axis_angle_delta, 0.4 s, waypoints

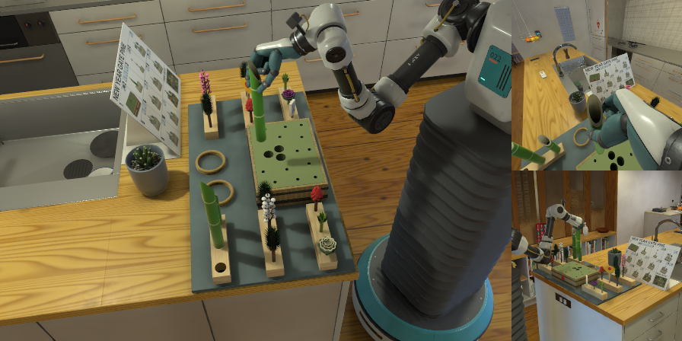R 572 -302 369, 63 16 -76, 24 -97 0, 11, tips 15 29 124, 15 65 125, 6 45 63, -10 43 56, -22 42 50. Base. Camera 1011 492 1054, -32 -60 -74, -85 52 -6

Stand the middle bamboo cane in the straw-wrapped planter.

position: -5.1 -0.4 -5.4; rotation: 0.00 0.00 1.00 18.1; gripper: 0.0; thumb: 0.2 1.8 -0.6; index: 0.3 -1.9 -0.7; middle: 0.0 0.0 0.0; ring: 0.0 0.0 0.0; little: 0.1 0.0 0.0
base: 0.0 0.0 0.0
